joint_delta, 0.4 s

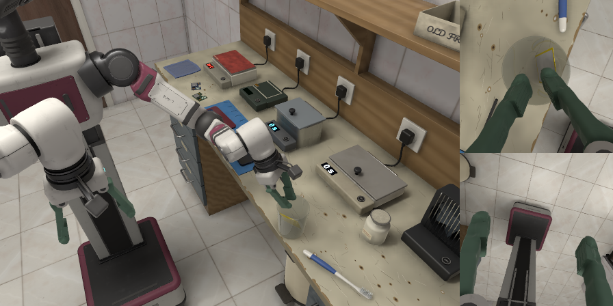R joints 103 0 20 -157 115 -152, 525 51 326, 0 0 -100, 0 -100 0, 100. L joints 25 42 95 26 -100 38, 501 479 117, 33 27 -90, 54 -84 -5, 13. Torso joints 740. Camera 974 121 808, -68 30 -67, 44 90 -5

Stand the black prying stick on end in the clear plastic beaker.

R501500498500499500500 L448651519729471510515
